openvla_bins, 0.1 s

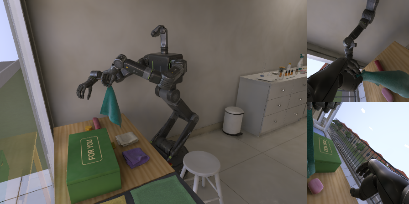R -502 -34 1350, -13 99 -6, -32 -10 -94, 46, tips 15 16 125, 21 78 125, 4 77 125, -13 78 122, -28 80 109. L -310 -113 1262, -33 91 25, 54 40 -74, 0, tips 20 -44 122, 20 -60 126, 4 -50 123, -13 -50 121, -28 -53 110. Base. Camera 1419, -1 -94 -35

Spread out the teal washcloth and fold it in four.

128 128 128 128 128 128 122 128 128 128 128 128 128 128 128 128 128 128 128 128 128 128 129 129 127 119 128 139 0 128 128 128 128 128 128 128 128 128 128 128 128 128 128 128 128 128 128
